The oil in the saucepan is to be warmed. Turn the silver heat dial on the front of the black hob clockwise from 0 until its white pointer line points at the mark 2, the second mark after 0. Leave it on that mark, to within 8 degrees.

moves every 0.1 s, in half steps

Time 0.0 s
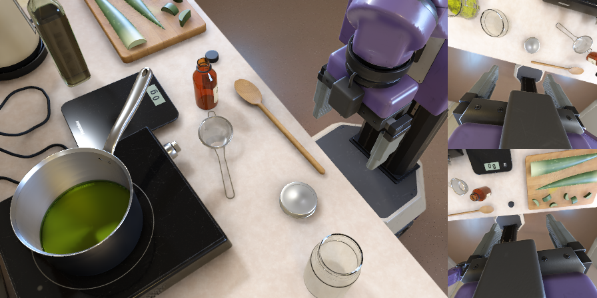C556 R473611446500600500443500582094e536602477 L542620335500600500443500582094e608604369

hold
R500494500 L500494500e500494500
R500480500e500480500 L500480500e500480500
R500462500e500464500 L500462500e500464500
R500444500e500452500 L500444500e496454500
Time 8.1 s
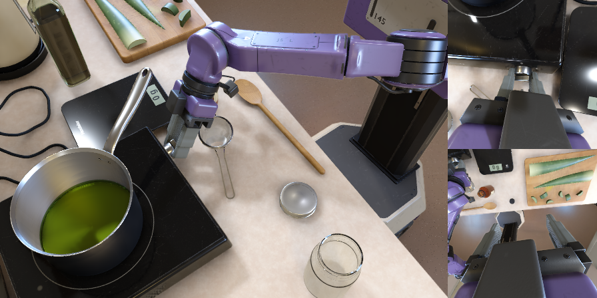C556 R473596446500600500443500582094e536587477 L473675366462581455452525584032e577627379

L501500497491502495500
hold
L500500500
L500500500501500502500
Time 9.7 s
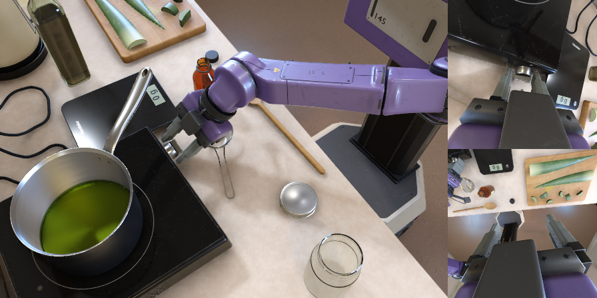C556 R473596446500600500443500582094e536587478 L473675367438578490442463573042e589622357

L499498503544488528500
L499498503544488528500
L498498501544488528500
L498498501544490528500
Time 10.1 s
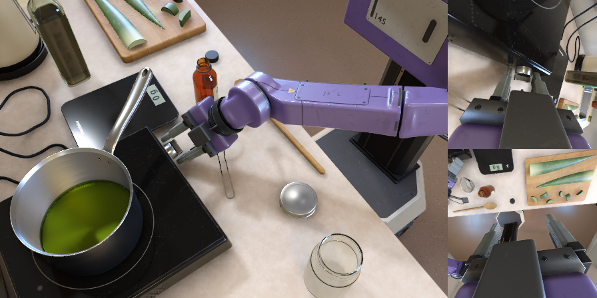C556 R473596446500600500443500582094e536587477 L472674367426568503446438557042e594625349

L498498501538492524500
L499498503531492519500e520516476
L501498502518496511500
L501498502510498507500
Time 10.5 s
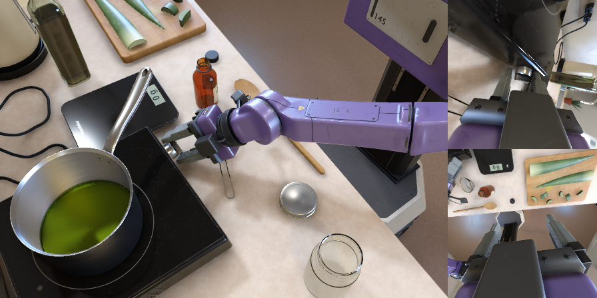C556 R473596446500600500443500582094e536587477 L472674367419557511452423542042e598627345

hold
hold
hold
L500500500500500500460
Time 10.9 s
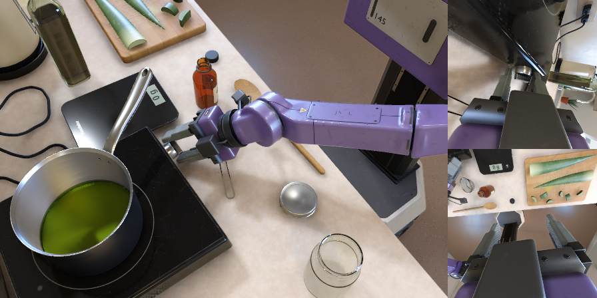C556 R473596446500600500443500582094e536587477 L472674367418556512453422541042e598627344

L500500500500500500460
L500500500500500500490
L500500500500500500490
L500500500497500499490
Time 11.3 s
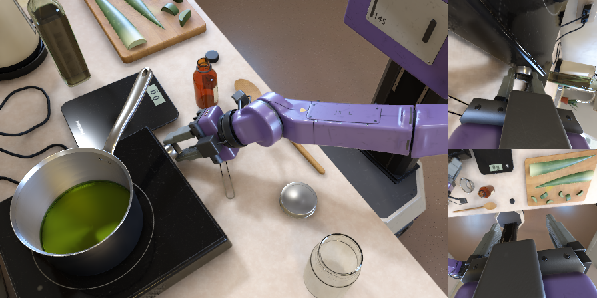C556 R473596446500600500443500582094e536587477 L472674367418556512453422541032e598627344

L500502500490502493500
L500502500478506486500
L502502499468508479500
L501502497460510475500
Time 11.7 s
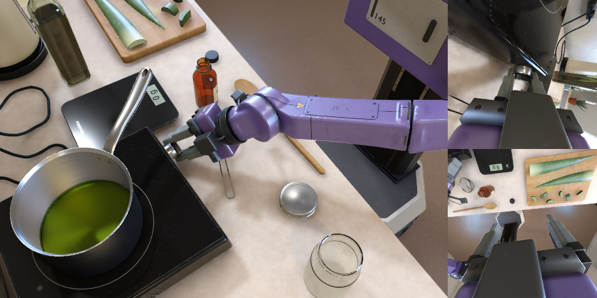C556 R473596446500600500443500582094e536587477 L472674367422562509449429548032e597626346

L501502497457510474500
L501502497456510472500
L501502497457510474500e466490545
L501502497457512474500
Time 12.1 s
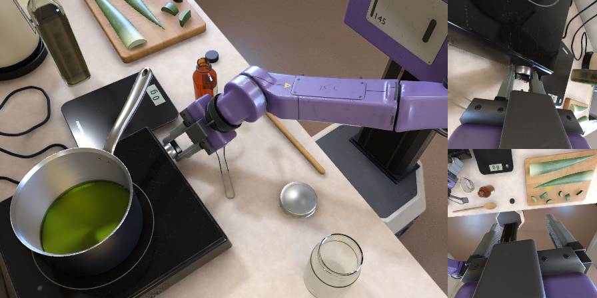C556 R473596446500600500443500582094e536587477 L473674367432574497443450566032e592623353

L501502497457512474500
L501502497454512473500
L503502497454512473500
L503502497455512474500
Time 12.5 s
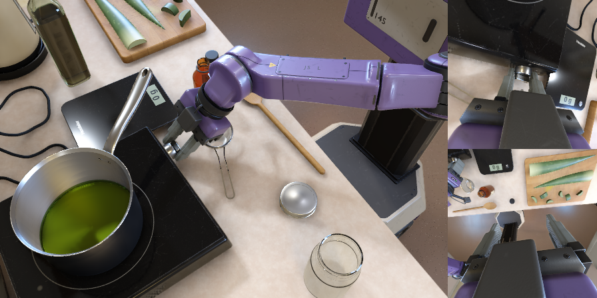C556 R473596446500600500443500582094e536587478 L473675367444581483442477578032e586623361

L503502497455512474500
L502502495457512474500
L502502495457512474500
L502502495457512474500
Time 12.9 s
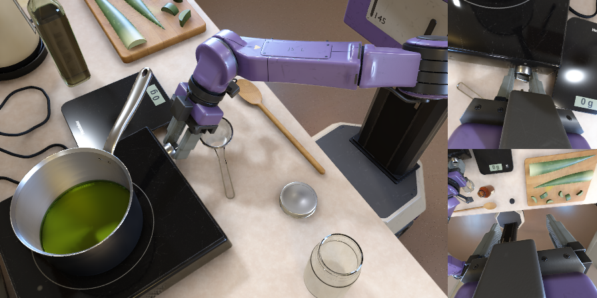C556 R473596446500600500443500582094e536587478 L473675366455583466446505584032e581624371

L502502495460512476500
L501500497467510480500
L501502497479506488500
L501502497489504494500
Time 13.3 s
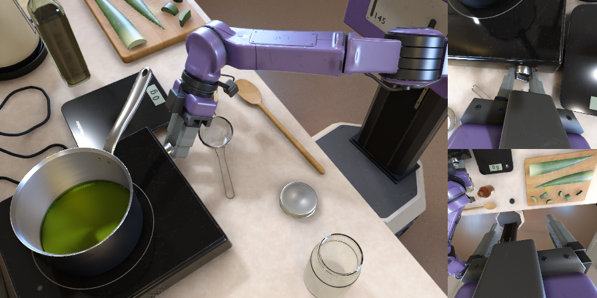C556 R473596446500600500443500582094e536587478 L473675366464580453453528584032e577627381

hold
hold
hold
L501502497499500503511
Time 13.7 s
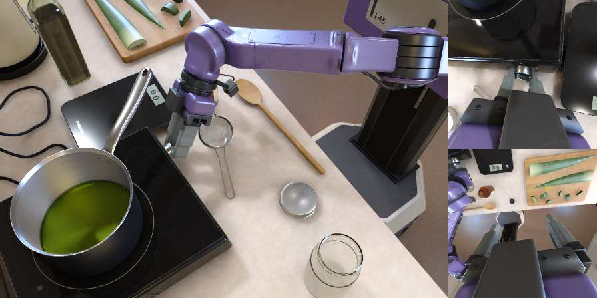C556 R473596446500600500443500582094e536587478 L473675366464580452453529583032e576628382

hold
hold
hold
L502492504501500502504e503500492
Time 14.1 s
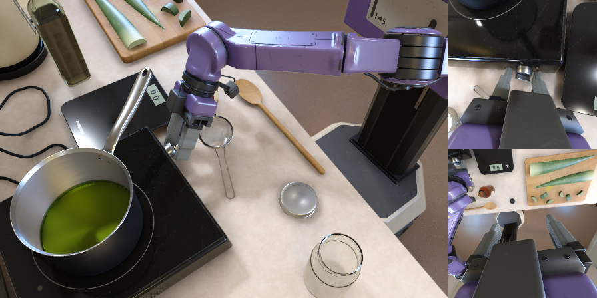C556 R473596446500600500443500582094e536587478 L474675365464579451453529583043e577627381

L507480510503500503500
L516460517509498505527
L527436525514498507500
L536422525516496510520
